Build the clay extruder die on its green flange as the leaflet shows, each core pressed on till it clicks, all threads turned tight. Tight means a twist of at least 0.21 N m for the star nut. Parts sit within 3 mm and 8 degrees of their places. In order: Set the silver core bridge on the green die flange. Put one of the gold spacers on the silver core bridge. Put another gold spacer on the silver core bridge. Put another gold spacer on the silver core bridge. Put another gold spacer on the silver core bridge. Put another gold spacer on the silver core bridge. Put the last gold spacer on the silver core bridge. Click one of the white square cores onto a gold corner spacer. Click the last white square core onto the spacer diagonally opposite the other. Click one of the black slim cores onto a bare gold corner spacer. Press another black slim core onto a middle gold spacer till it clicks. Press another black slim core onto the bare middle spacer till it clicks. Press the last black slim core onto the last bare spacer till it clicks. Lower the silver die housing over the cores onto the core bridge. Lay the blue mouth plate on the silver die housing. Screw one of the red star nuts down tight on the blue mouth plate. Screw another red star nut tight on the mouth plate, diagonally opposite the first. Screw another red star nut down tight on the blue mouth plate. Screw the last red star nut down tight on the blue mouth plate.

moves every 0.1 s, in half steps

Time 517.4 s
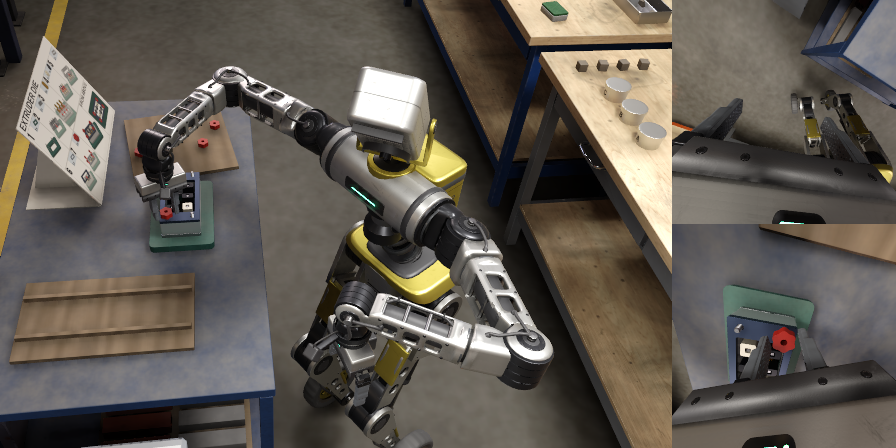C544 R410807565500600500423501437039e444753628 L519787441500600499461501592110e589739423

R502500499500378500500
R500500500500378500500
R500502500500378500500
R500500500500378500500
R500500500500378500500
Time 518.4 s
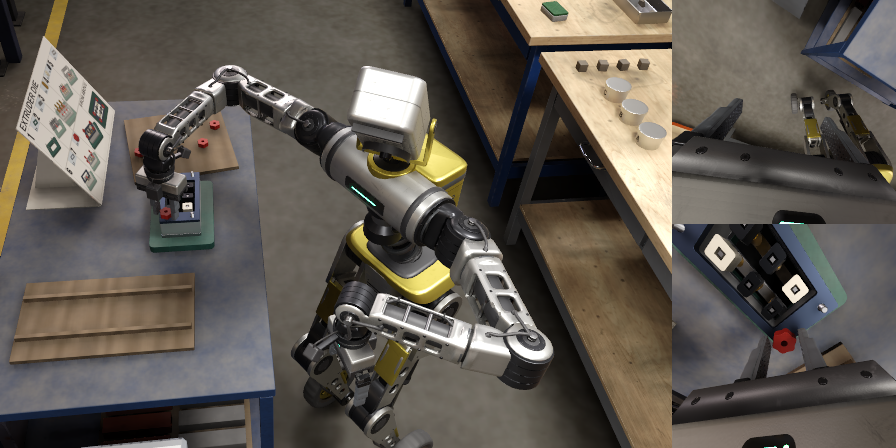C544 R410807565499600500598501479039e445753628 L519787441500600499461501592110e589739423

R500500500500378500500
R500500500500378500500
R500500500500378500500
R500500500500378500500
R500500500500378500500
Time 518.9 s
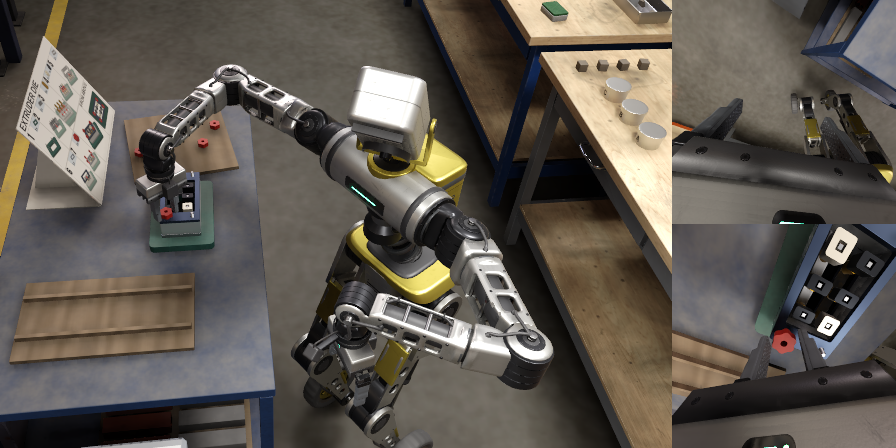C544 R410807565499600500570501571039e445752628 L519787441500600499461501592110e589739423

R500500500500378500500
R500500500502378499500
R500500500502378499500
R500500500500386500500
R500500500500428500500
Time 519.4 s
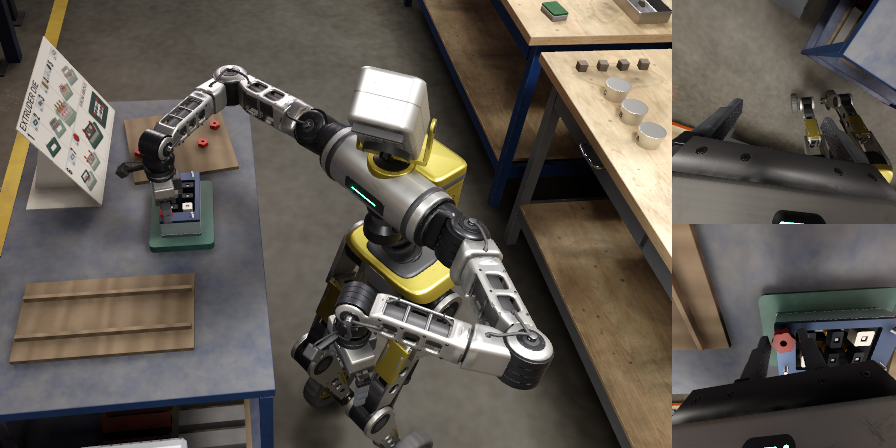C544 R410807565500600499461500592039e445753628 L519787441500600499461501592110e589739423

R500500500500472500500
hold
hold
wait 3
R500502500
hold
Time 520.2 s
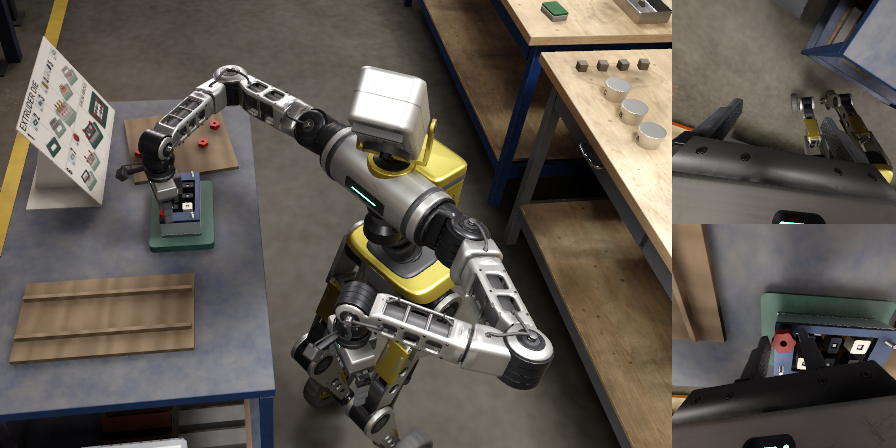C544 R410807565500600500457500590039e445753628 L519787441500600499461501592110e589739423

hold
hold
R500500500500506500461
R500500500500516500500
R501500502500536500500
R500500500500560500500
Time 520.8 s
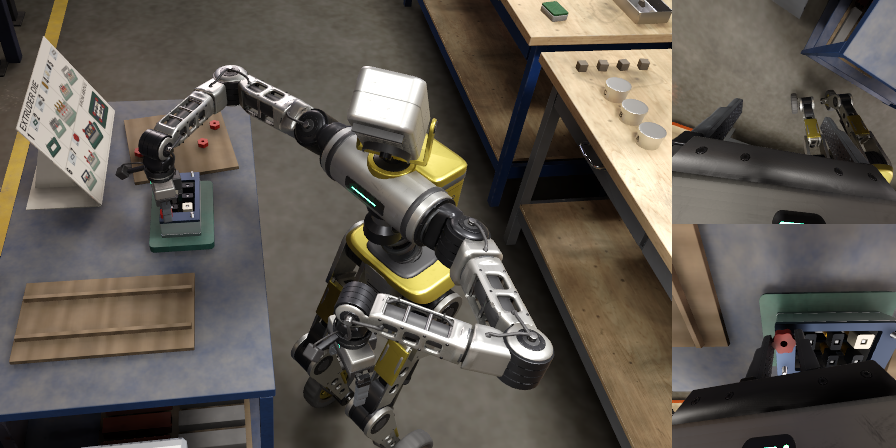C544 R410807565500600499464501593029e445753628 L519787441500600499461501592110e589739423

R500500500500590500500
R500500500500610500500
R501500502500620500500
R501500502500622500500
R501500502500622500500
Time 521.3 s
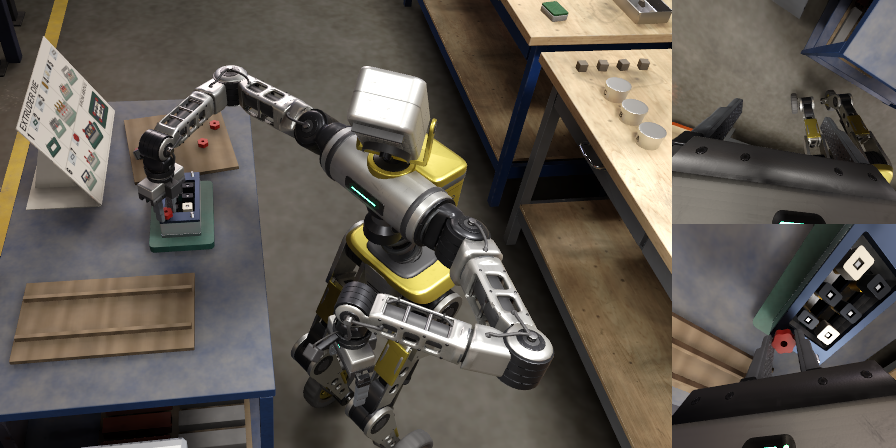C544 R410807565499600500552501585029e445753628 L519787441500600499461501592110e589739423

R501498502500622500500
R501498502500622500500
R501498502500622500500
R501498502500622500500
R501498502500622500500
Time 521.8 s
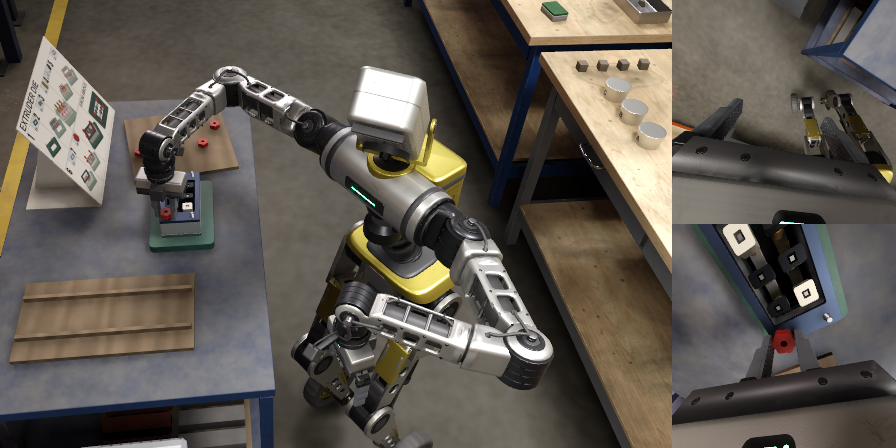C544 R410807565499600500598501479029e445753628 L519787441500600499461501592110e589739423

R501498502500624500500
R501498502500624500500
R501498502500622500500
R501498502500622500500
R501498502500622500500
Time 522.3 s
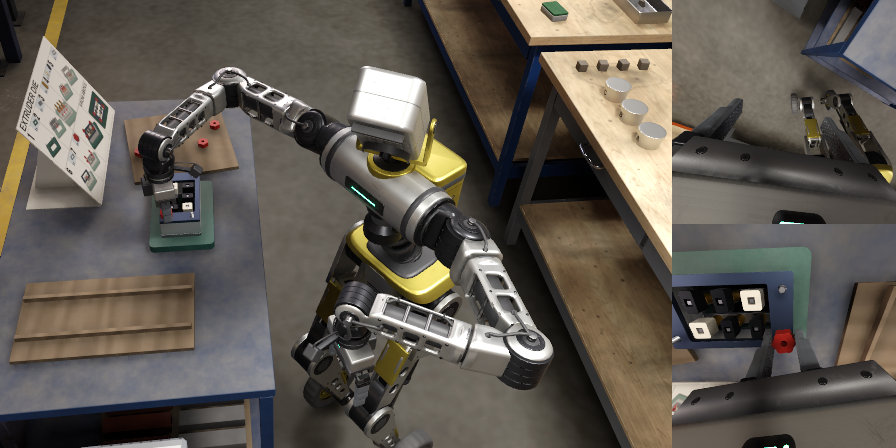C544 R410807565500600501534501406029e444754628 L519787441500600499461501592110e589739423

R501498502500622500500
R501498502500622500500
R501498502500622500500
R501498502500622500500
R501498502500622500500
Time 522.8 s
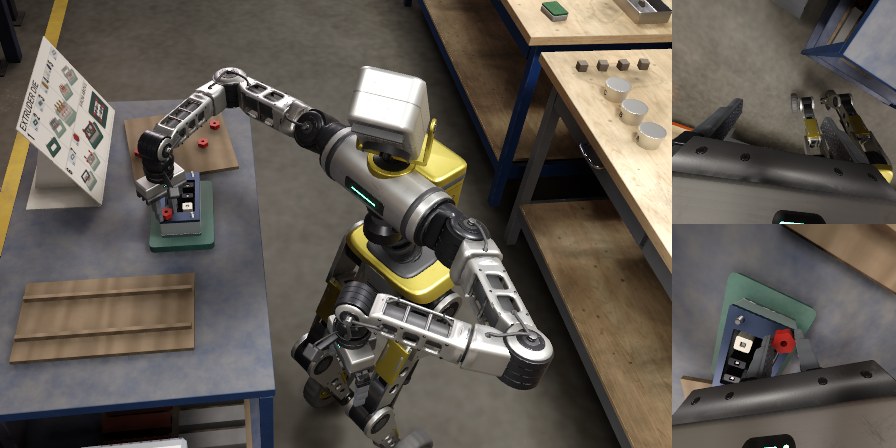C544 R410807565501600500423501436029e445754628 L519787441500600499461501592110e589739423

R501498502500624500500
R501498502500616500500
R501498502500572500500
R501498502500526500500
hold
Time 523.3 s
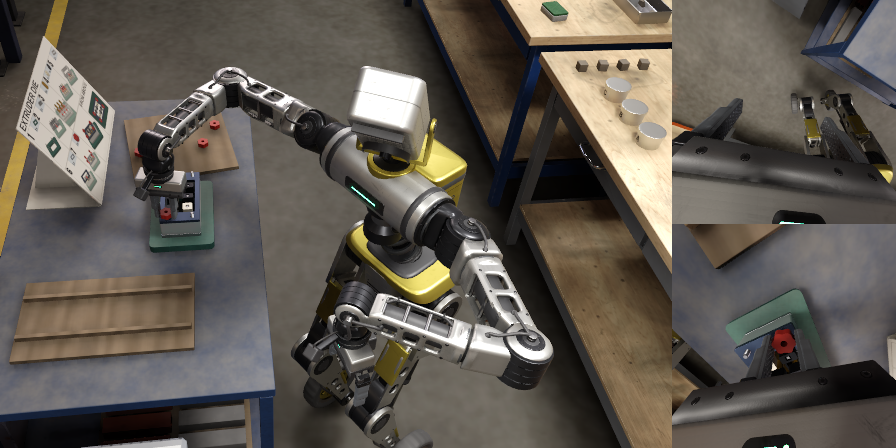C544 R410807565501600500400501509029e445754628 L519787441500600499461501592110e589739423

hold
R501498502500494500510
R501498502500486500500
R500498500500464500500
R499500498500438500500
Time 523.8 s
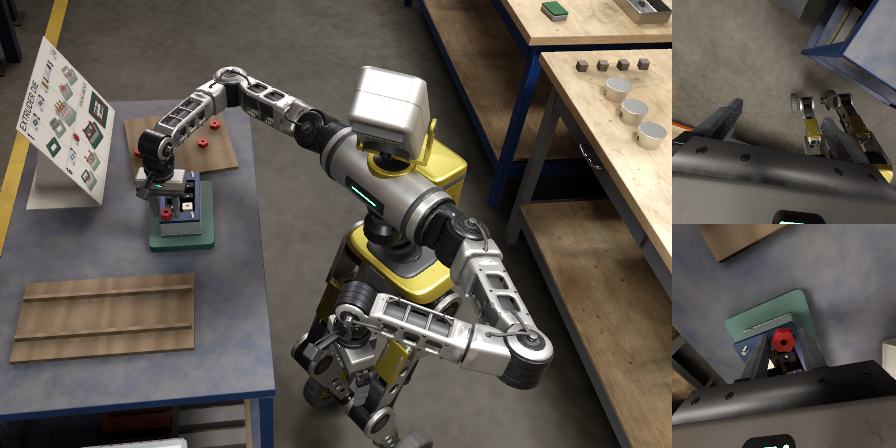C544 R410807565501600500400501501039e445754628 L519787441500600499461501592110e589739423

R499500498500412500500
R500500500500394500500
R500500500500388500500
R500500500500386500500
R500500500500386500500
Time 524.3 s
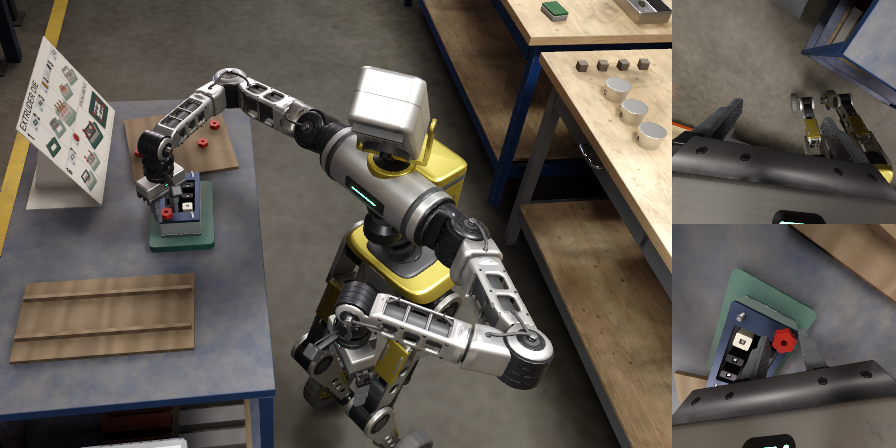C544 R410807565501600500444501417039e444754628 L519787441500600499461501592110e589739423

R500500500500386500500
R500500500500384500500e499490502
R500500500500384500500
R498498501498386501500
R501502502500386500500
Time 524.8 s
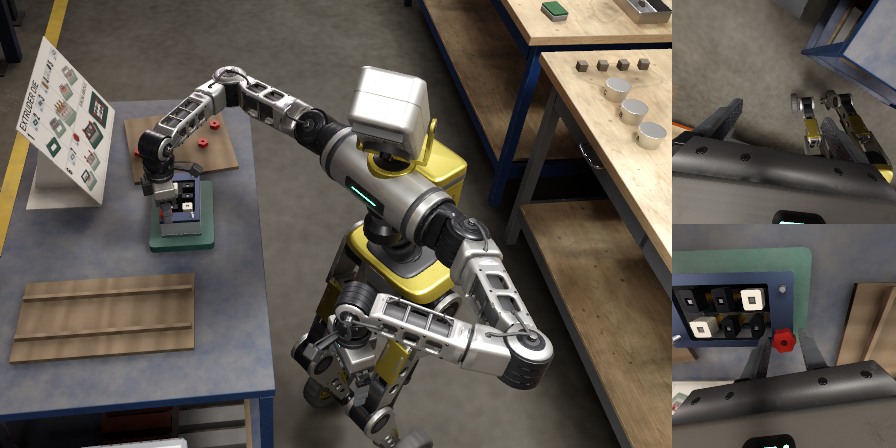C544 R410807565500600501535501406039e444753628 L519787441500600499461501592110e589739423

R500500500500386500500
R500500500500384500500
R500500500500384500500
R500500500500386500500
R500500500500386500500
